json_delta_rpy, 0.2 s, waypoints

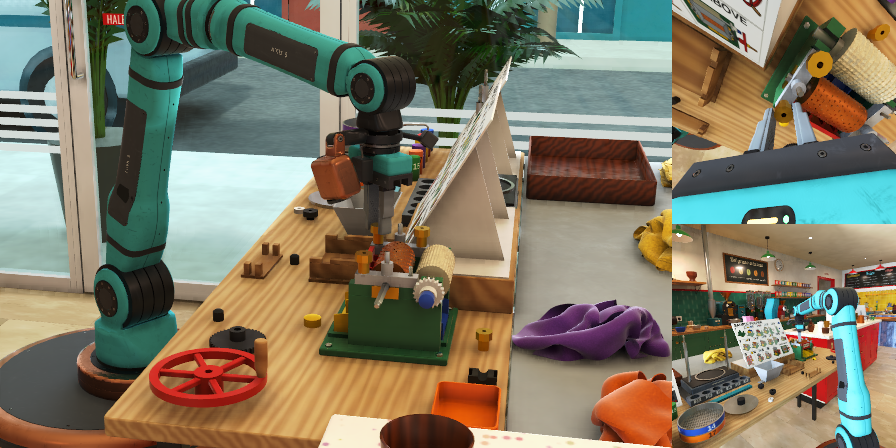R 621 -404 938, 0 0 -100, 67 -74 0, 25. Base. Camera 762 -1933 1414, -13 95 -30, 99 14 1

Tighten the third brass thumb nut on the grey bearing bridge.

{"arm": {"position": {"x": 1.3, "y": 0.4, "z": 0.3}, "rotation": {"roll": -0.3, "pitch": 0.0, "yaw": -64.8}, "grip": 0.00}, "base": {"forward": -0.2, "left": -0.1, "turn_left": 0.0}}
